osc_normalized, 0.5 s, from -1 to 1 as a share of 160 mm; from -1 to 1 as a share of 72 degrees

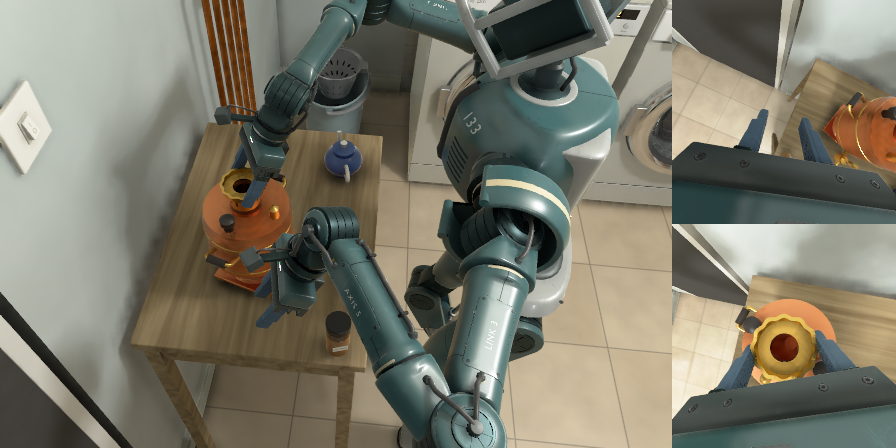R 506 120 278, 38 27 -89, 56 -83 -1, 79. L 375 364 294, 46 19 -87, 38 -93 -1, 44. Base. Camera 160 772 1074, 15 -60 -79, -96 -26 2

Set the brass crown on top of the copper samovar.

[-0.005, -0.001, -0.050, 0.000, -0.002, 0.000, -0.34, 0.000, 0.000, 0.000, 0.000, 0.000, 0.000, 0.20, 0.000, 0.000, 0.000]
